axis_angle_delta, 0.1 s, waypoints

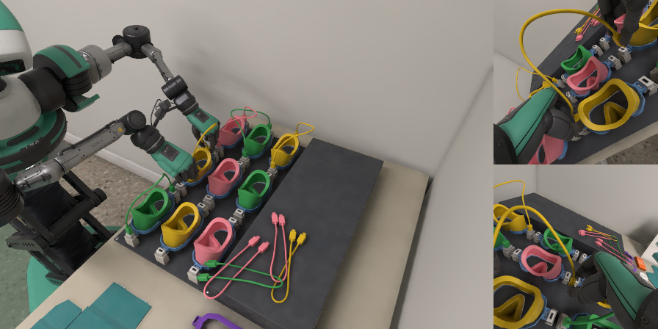R 514 198 67, -1 28 -96, 100 0 -1, 4, tips 16 34 124, 16 59 125, 6 45 63, -10 43 56, -22 42 51. L 454 363 23, 0 7 -100, -100 -1 0, 3, tips 16 -34 124, 16 -60 125, 7 -44 65, -10 -42 58, -22 -41 53. Base. Camera 1007 -315 740, -38 64 -67, 86 51 0

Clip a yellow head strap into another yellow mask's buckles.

right position: -2.8 0.0 -1.8; gripper: 0.0; thumb: 0.1 1.3 -0.4; index: 0.2 -1.4 -0.5; middle: 0.0 0.0 0.0; ring: 0.0 0.0 0.0; little: 0.0 0.0 0.0
left position: -0.1 2.9 0.9; rotation: -1.00 -0.01 -0.03 15.1; gripper: 0.0; thumb: 0.2 -1.0 -0.3; index: 0.1 1.1 -0.3; middle: 0.0 -0.1 -0.2; ring: 0.0 -0.1 -0.2; little: 0.0 0.0 -0.1
base: 0.0 0.0 0.0
